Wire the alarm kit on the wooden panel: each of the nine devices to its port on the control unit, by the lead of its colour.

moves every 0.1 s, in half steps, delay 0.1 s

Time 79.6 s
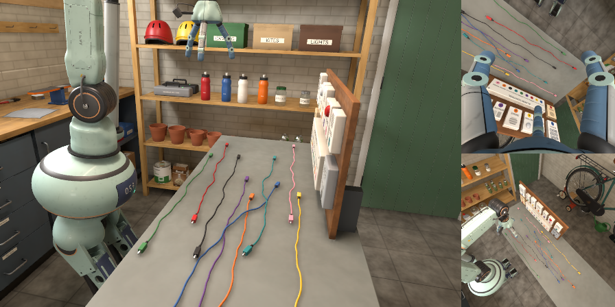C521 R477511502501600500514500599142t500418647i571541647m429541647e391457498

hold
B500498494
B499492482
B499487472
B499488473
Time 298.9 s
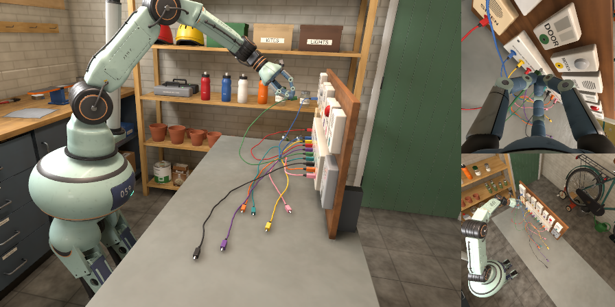C521 R558547551575562476504460408000t500490646i502502644m490507646e442481523

R558522506502486499500
R544524493502492499500
R531522492t500506497i495496497m508494495
R517512496t500503498i499498499m505496497
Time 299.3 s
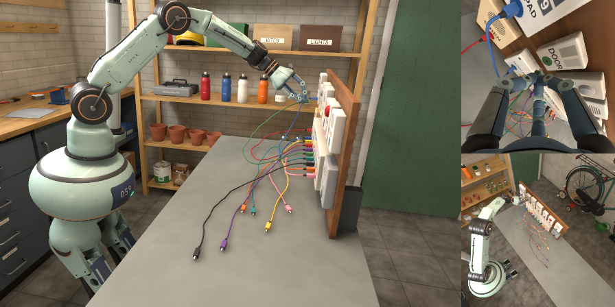C521 R568552552577562481510460409000t500490646i502502644m490507646e448487523

Rt500502499i500499500m504497498
hold
hold
hold
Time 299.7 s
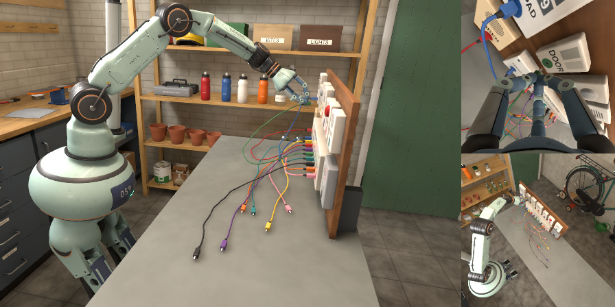C521 R569552552577561482510461409001t500489646i503502645m490507646e449487523

hold
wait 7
R494502502
R485502503
R478504503
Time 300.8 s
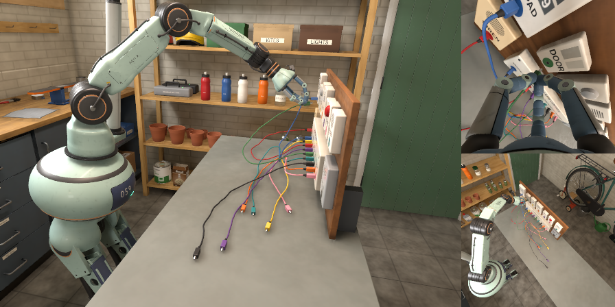C521 R567552552577561482510460409001t500489646i503502645m490507646e448486523

R472506502
R466510504500498500500
R462512505
R457516501501496502500
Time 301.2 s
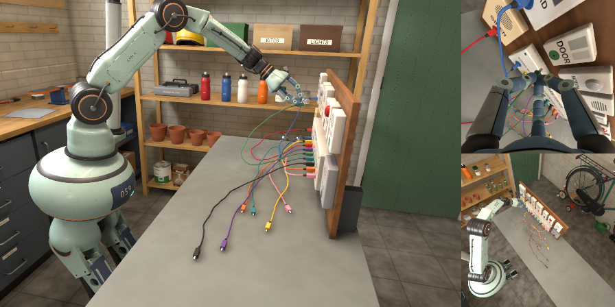C521 R560554553577561482510461409001t500489646i503502645m490507646e444482522

R453518499
R449524497498496501500
R443528496498494501500
R439534494500494500500
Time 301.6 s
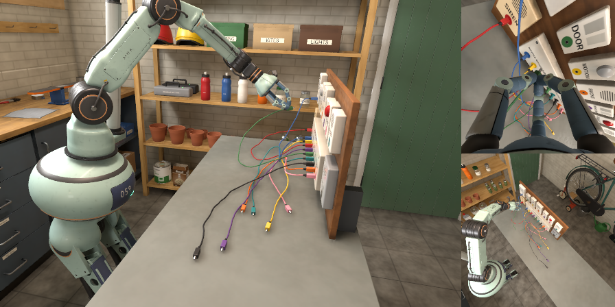C521 R549559553578561485514460409001t500489646i503502645m490507646e438477520

R436540489501494502500t500504498i498498498m505496497
R434544486501494502500t500503499i498498499m504497498
R434548483500494500500
R436554482500492500500
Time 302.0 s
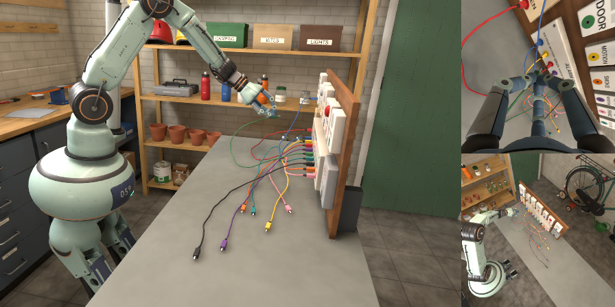C521 R535569550578561489518461410001t500489646i503502645m490507646e434473518

R437556481501492502500
R439556480500492503500t500504498
R445556480498492501500
R447560481500494500500
